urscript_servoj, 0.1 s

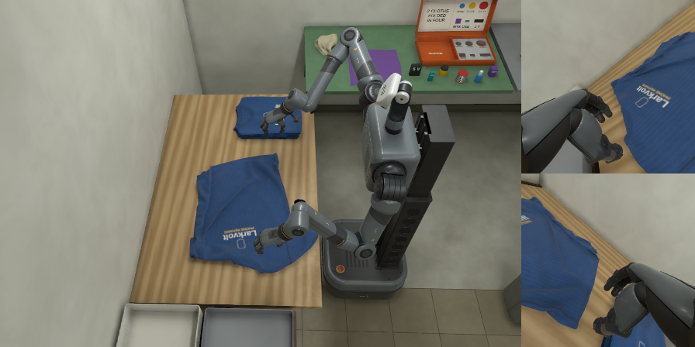R joints 101 97 -123 138 40 -44 82, 510 -249 197, 0 0 -100, 100 4 0, 52, tips 17 12 124, 27 81 125, 6 81 124, -16 81 121. L joints 8 19 9 127 19 -98 7, 511 341 198, 1 0 -100, -100 -3 -1, 52, tips 17 -13 124, 27 -81 124, 6 -81 125, -16 -81 121. Torso joints 685. Base. Camera 443 1104 1758, 6 -58 -81, -100 -4 -5
servoj([1.7568, 1.7003, -2.1495, 2.4020, 0.7008, -0.7620, 1.4258]) # right
rq_move(117) # right
set_thumb([0.017, 0.012, 0.124]) # right
set_index([0.027, 0.081, 0.125]) # right
set_middle([0.006, 0.081, 0.124]) # right
set_ring([-0.016, 0.081, 0.121]) # right
servoj([0.1414, 0.3280, 0.1642, 2.2191, 0.3274, -1.7168, 0.1232]) # left
rq_move(117) # left
set_thumb([0.017, -0.013, 0.124]) # left
set_index([0.027, -0.081, 0.124]) # left
set_middle([0.006, -0.081, 0.125]) # left
set_ring([-0.016, -0.081, 0.121]) # left
set_torso([0.685])
set_base([0.000, 0.000, 0.0000])

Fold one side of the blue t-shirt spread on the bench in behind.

servoj([1.7202, 1.6403, -2.1444, 2.3474, 0.6664, -0.7258, 1.4545]) # right
rq_move(132) # right
set_thumb([0.017, 0.019, 0.123]) # right
set_index([0.027, 0.078, 0.125]) # right
set_middle([0.006, 0.079, 0.124]) # right
set_ring([-0.016, 0.079, 0.121]) # right
servoj([0.1098, 0.3149, 0.1500, 2.2133, 0.3005, -1.6796, 0.1313]) # left
rq_move(142) # left
set_thumb([0.017, -0.018, 0.124]) # left
set_index([0.027, -0.076, 0.124]) # left
set_middle([0.006, -0.076, 0.125]) # left
set_ring([-0.016, -0.076, 0.121]) # left
set_base([0.000, 0.000, 0.0001])
